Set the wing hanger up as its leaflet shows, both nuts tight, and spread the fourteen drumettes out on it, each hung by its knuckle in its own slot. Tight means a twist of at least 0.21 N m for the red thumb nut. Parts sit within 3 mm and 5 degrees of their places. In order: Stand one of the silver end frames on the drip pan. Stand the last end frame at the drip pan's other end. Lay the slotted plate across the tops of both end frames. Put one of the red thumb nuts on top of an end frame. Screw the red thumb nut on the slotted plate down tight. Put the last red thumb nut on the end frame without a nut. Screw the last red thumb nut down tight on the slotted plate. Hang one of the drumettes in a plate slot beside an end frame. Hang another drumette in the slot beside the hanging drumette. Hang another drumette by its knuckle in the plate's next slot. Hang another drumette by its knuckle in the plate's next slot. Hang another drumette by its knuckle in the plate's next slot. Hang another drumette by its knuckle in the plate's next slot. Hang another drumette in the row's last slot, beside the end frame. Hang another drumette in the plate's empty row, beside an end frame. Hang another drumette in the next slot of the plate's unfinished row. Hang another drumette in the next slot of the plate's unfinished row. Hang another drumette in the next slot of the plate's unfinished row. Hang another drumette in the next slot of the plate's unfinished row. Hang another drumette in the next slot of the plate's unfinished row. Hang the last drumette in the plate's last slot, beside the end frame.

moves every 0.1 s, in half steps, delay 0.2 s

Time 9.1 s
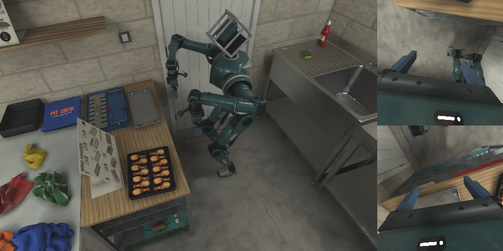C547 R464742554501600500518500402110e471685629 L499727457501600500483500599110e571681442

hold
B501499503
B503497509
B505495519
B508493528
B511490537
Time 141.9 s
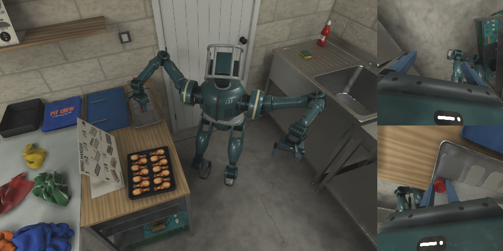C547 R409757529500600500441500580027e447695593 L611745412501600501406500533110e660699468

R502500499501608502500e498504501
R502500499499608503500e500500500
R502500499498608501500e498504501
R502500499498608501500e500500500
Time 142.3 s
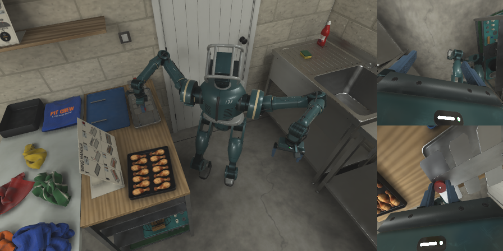C547 R409757529499600501517499599027e447696594 L611745412501600501406500533110e660699468

R502500499498610501500e498506501
R502500499498608501500
R502500499498608501500e500500500
R502500499498608501500e500500500
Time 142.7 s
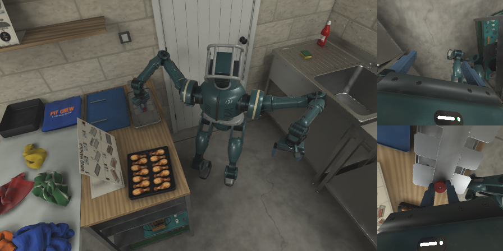C547 R409757529499600501583500556027e447695593 L611745412501600501406500533110e660699468

R501500497498600501500
R501500497498564501500
R499500498498524501500
hold
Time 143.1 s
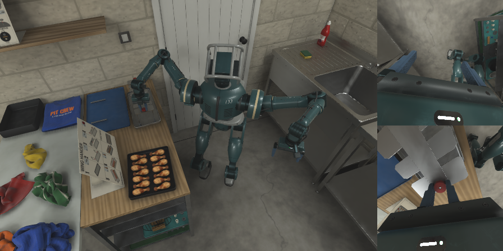C547 R409757529500600501600500493027e447692592 L611745412501600501406500533110e660699468

hold
hold
R501500497498456501514
R499500498500410500510e491532514
R500500500500392500500
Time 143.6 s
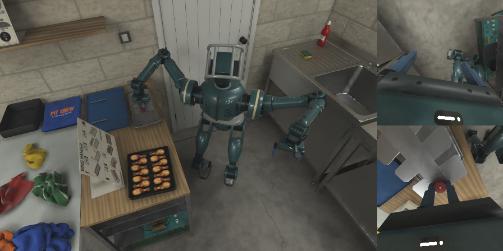C547 R409757529500600501599500513037e447693593 L611745412501600501406500533110e660699468

R500498500500392500500e488538511
R501498502502392499500
R501500502502392499500
R500502500502392499500e490530507
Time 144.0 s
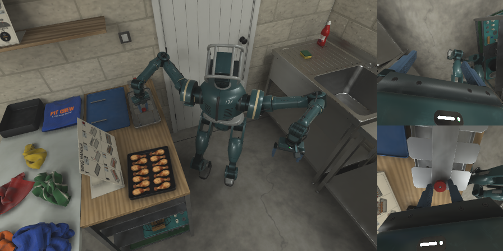C547 R409757529500600501567500574037e445701595 L611745412501600501406500533110e660699468

R500500500502392499500
R500500500502390499500
R500500500500392500500e490530503
R500500500500392500500
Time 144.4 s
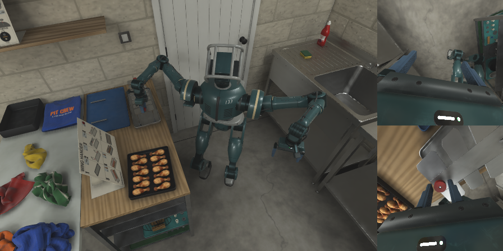C547 R409757529499600501493499600037e442707596 L611745412501600501406500533110e660699468

R498500501502392499500
R500500500502392499500e491524500
R500500500502392499500
R500500500502392499500
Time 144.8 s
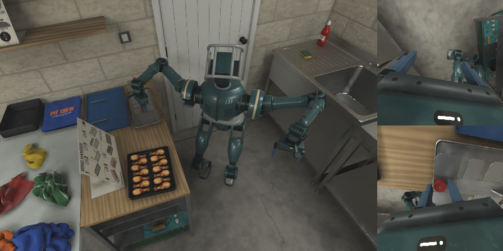C547 R409757529499600501423499564037e441712596 L611745412501600501406500533110e660699468

R500500500501392497500
R500500500501392497500e501500502
R500502500500392500500
R500500500500392500500
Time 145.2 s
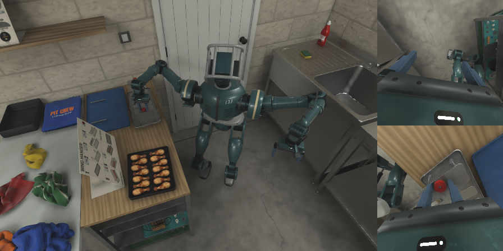C547 R409757529500600501401500490037e440715596 L611745412501600501406500533110e660699468

R500500500502392499500e500498500
R500500500502390499500
R500500500502390499500
R500500500502392499500e500498500
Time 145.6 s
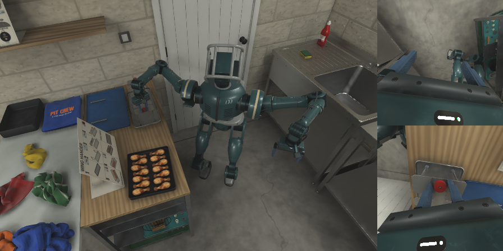C547 R409757529499600501439500421037e440715596 L611745412501600501406500533110e660699468

R500500500502392499500e502492499
R500500500501392497500
R500500500501392497500
R500500500500392500500
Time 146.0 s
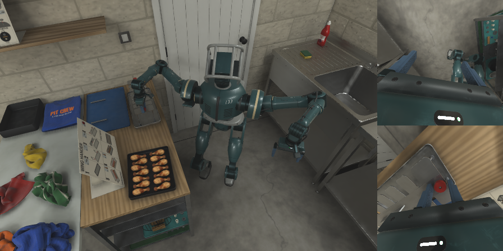C547 R409757529499600501514501401037e440715596 L611745412501600501406500533110e660699468

R500500500500398500500
R500500500502436499500
hold
R500500500500496500500
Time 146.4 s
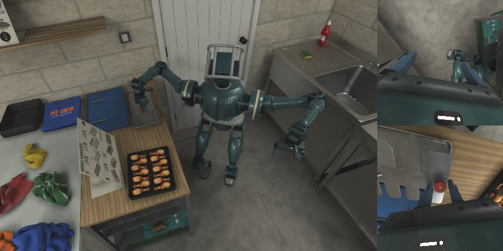C547 R409757529499600501573501432037e439718596 L611745412501600501406500533110e660699468

hold
hold
hold
R500500500500546500478
R500500500500590500500e503490501
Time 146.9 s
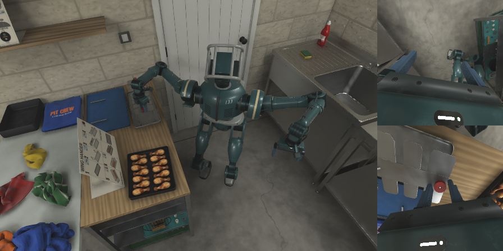C547 R409757529499600501574501433037e439718596 L611745412501600501406500533110e660699468

R500500500498608501500
R500500500498608501500
R500500500499608503500
R500500500499610503500e507482501
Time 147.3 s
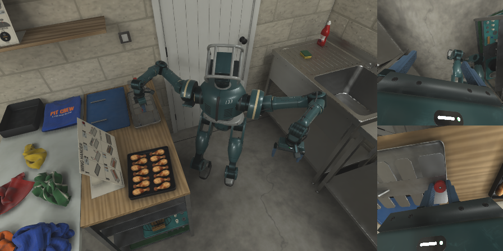C547 R409757529500600501521501402027e440714596 L611745412501600501406500533110e660699468

R500500500498610501500
R500500500498608501500
R500500500498608501500
R500500500498608501500e509478500
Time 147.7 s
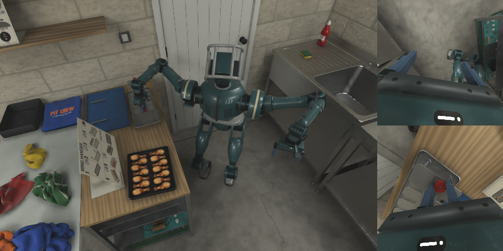C547 R409757529500600501444501417027e441710596 L611745412501600501406500533110e660699468

R500500500499608503500
R500500500499608503500
R500500500499610503500
R500500500499610503500e513474498
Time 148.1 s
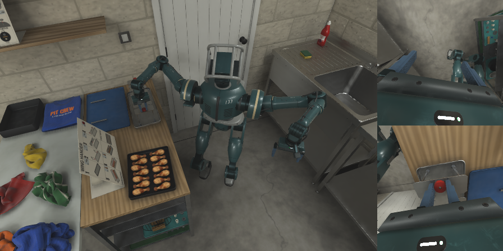C547 R409757529500600501402500482027e443704595 L611745412501600501406500533110e660699468

R500500500499608503500
R500500500499608503500
R500500500500608504500
R500500500500608504500e507486496
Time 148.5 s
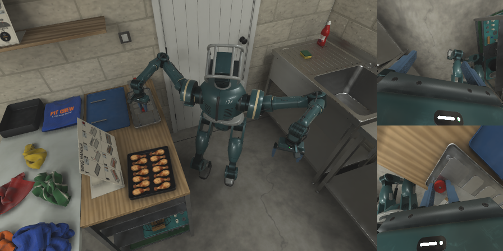C547 R409757529501600501419500559027e446698594 L611745412501600501406500533110e660699468

R500500500499608503500e502498499
R500500500501608502500e498502501
R502500499501608502500e500498500
R502500499498608501500e500502500
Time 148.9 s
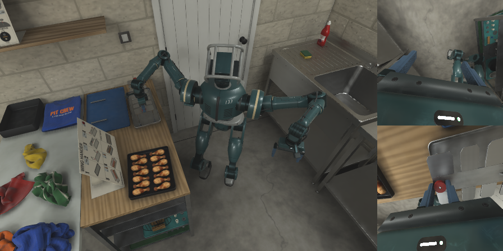C547 R409757529500600501487499599027e447696594 L611745412501600501406500533110e660699468

R502500499498610501500e500500500
R502500499498610501500e498504501
R502500499498608501500e500502500
R502500499498608501500
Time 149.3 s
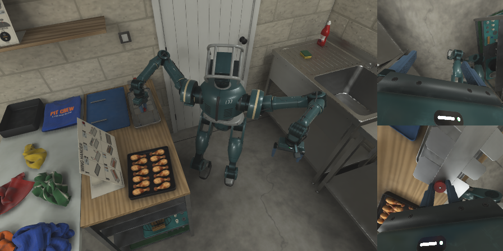C547 R409758529499600501562500578027e446696594 L611745412501600501406500533110e660699468

R502500499498608501500e512470489
R501500497498602501500
R501500497498564501500
hold
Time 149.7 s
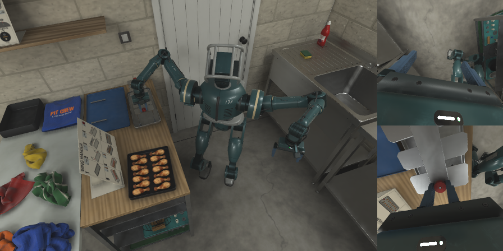C547 R409758529500600501599500510027e448691592 L611745412501600501406500533110e660699468

R499500498498504501500
hold
hold
R499500498500454500515e495520512
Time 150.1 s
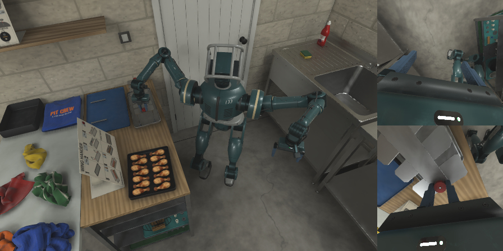C547 R409758529500600501600500490027e449689591 L611745412501600501406500533110e660699468

R499500498500410500509
R500500500500392500500
R501500502500392500500e490538516
R500500500500392500500
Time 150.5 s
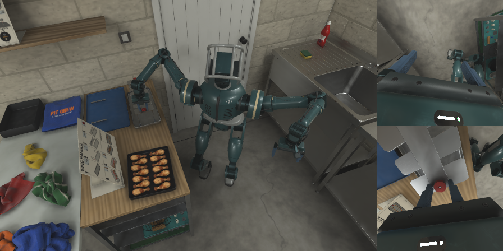C547 R409758529500600501595500532037e447694593 L611745412501600501406500533110e660699468

R500500500502392499500
R500500500502392499500e488532506
R500500500502392499500
R500500500502392499500
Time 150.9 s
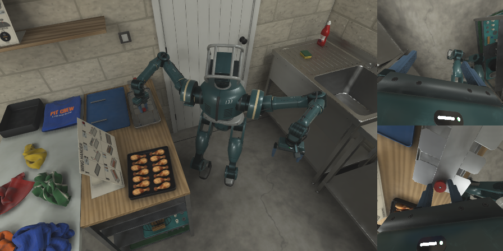C547 R409757529499600501543499590036e444702595 L611745412501600501406500533110e660699468

R500500500502392499500e489530505
R500500500500392500500
R500500500500392500500
R500500500502392499500
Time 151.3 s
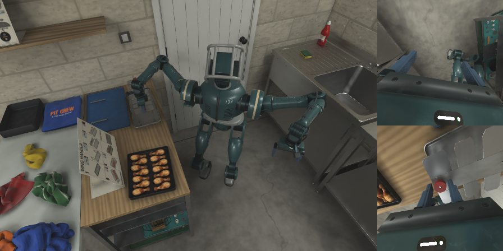C547 R409757529499600501465499594036e442708596 L611745412501600501406500533110e660699468

R500502500502392499500e491524500
R500502500501392497500
R500500500501392497500e491526500
R500500500502392499500
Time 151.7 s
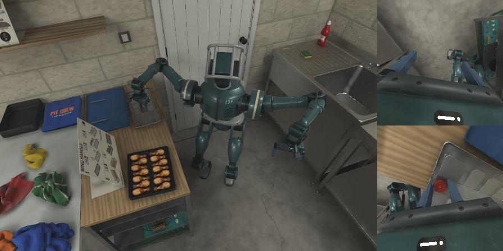C547 R409758529499600501408499540036e441713596 L611745412501600501406500533110e660699468

R500500500500392500500e497508499
R500500500500392500500e503494501
R500500500502392499500
R500500500502392499500
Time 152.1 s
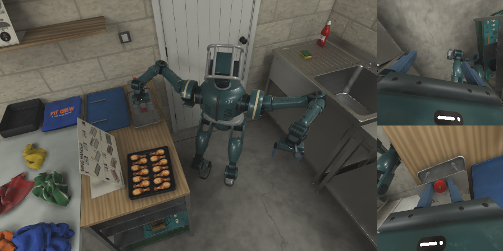C547 R409758529499600501408500461036e440715596 L611745412501600501406500533110e660699468

R500500500502392499500e503494501
R500500500500392500500
R500498500502392499500
R500500500501392497500e500498500
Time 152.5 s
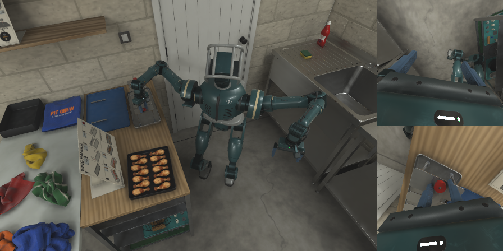C547 R409758529499600501464501407036e440715596 L611745412501600501406500533110e660699468

R500500500501392497500
R500500500502392499500
R500500500500400500500
R500500500500436500500
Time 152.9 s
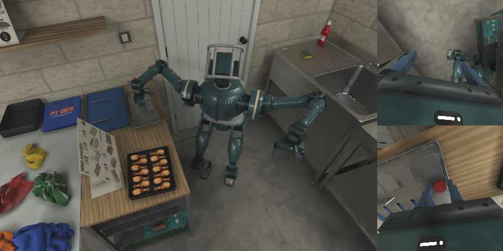C547 R409757529500600501542501409036e439716596 L611745412501600501406500533110e660699468

hold
hold
hold
hold
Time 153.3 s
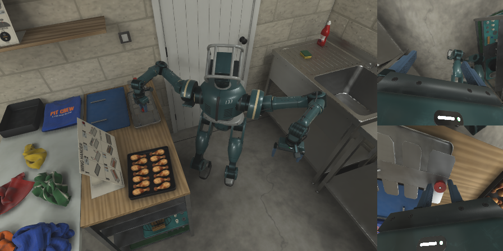C547 R409757529499600501573501431036e439717596 L611745412501600501406500533110e660699468

R500500500500544500478
R500500500500588500500
R500500500498608501500
R500500500498608501500e507482501
R500500500498608501500
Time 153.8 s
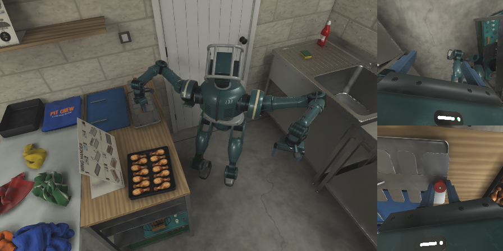C547 R409757529499600501539501408028e440713596 L611745412501600501406500533110e660699468

R500500500498608501500
R500500500498608501500
R500500500499608503500e509480500
R500500500499608503500
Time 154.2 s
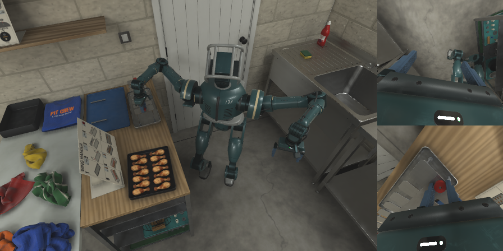C547 R409758529500600501461501408028e442709596 L611745412501600501406500533110e660699468

R500500500499608503500
R500500500499608503500
R500500500499608503500
R500500500499608503500e512474496
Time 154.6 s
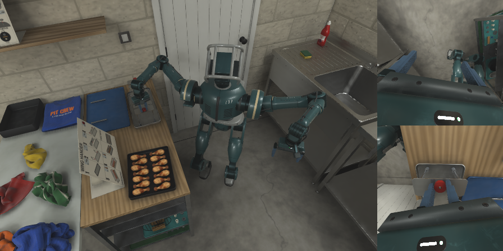C547 R409758529500600501407501464028e444703595 L611745412501600501406500533110e660699468

R500500500499608503500
R500500500499608503500
R500498500500608504500e511474495
R500498500500608504500e504494500
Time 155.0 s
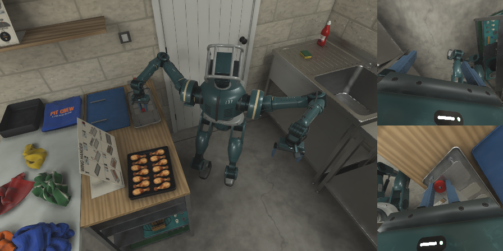C547 R409758529501600501409500542028e446697594 L611745412501600501406500533110e660699468

R500498500499608503500e503498501
R500498500501608502500e501500502
R502498499501610502500e503492496
R502498499501610502500e499500498
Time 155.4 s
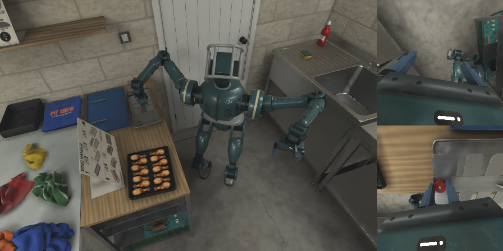C547 R409758529500600500467500594028e447696594 L611745412501600501406500533110e660699468

R502498499501604502500e502494499
R500500500500496500500e500500500
hold
hold
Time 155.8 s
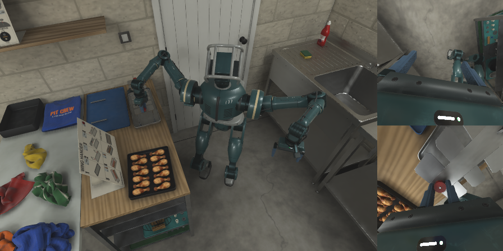C547 R409758529499600500535500594028e447695594 L611745412501600501406500533110e660699468

hold
hold
R500500500500532500500e500500500
R500500500500560500500e496508502
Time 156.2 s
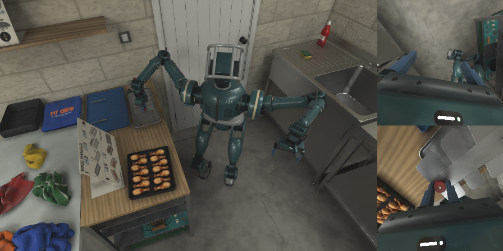C547 R409758529499600500515500599028e447696594 L611745412501600501406500533110e660699468

R500500500500548500500
hold
R500500500500506500500
hold
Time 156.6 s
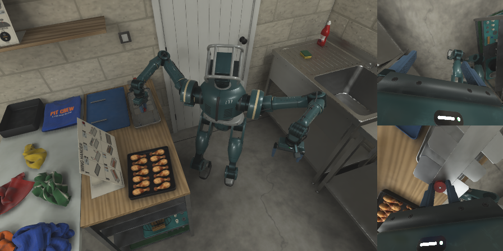C547 R409758529499600500542500591027e447696594 L611745412501600501406500533110e660699468

hold
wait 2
R500500500500532500500
R500500500500556500500e502496499
R500500500500544500500
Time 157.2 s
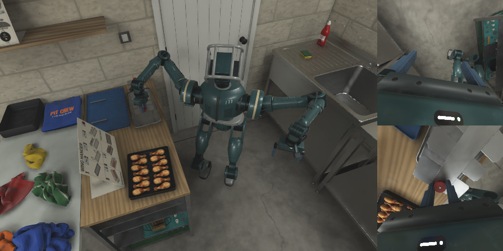C547 R409758529499600501555500584027e447695594 L611745412501600501406500533110e660699468

hold
hold
hold
hold
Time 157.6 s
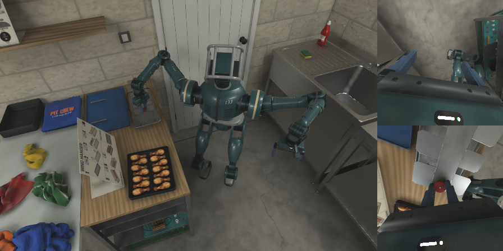C547 R409758529499600501565500576026e447696593 L611745412501600501406500533110e659699468

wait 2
R500500500498536501500e499504503
R500500500498562501500e496512505
R500500500500548500500
R500500500500522500500
hold
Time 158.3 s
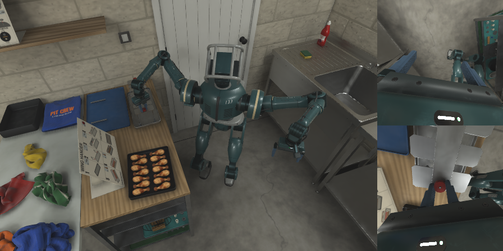C547 R409758529499600500582500558026e446697594 L611745412501600501406500533110e660699468

hold
hold
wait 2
R500500500500504500518
hold
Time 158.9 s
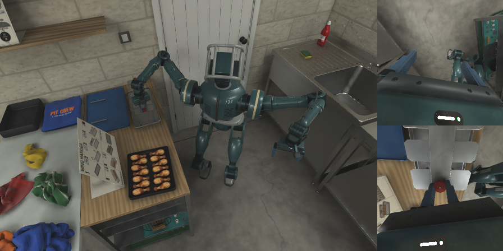C547 R409758529499600501584500554026e446697594 L611745412501600501406500533110e660699468

hold
hold
hold
hold
